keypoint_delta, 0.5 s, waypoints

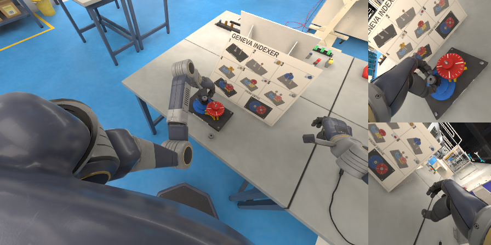R 517 524 259, 23 94 27, 39 -34 86, 43, tips 15 18 124, 24 76 125, 6 76 125, -10 40 66, -22 39 60. L 102 575 477, 0 100 -1, -86 0 -50, 32, tips 15 -23 124, 24 -70 125, 6 -70 125, -10 -41 61, -22 -40 56. Camera 660, 0 87 50, 100 0 0

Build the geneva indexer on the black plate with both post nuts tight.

R500500500502499504498502496t500501500i500499500m500500500r500500500l500500500 L500500499544500470456500531t500500500i500500500m501499500r500500503l500501503
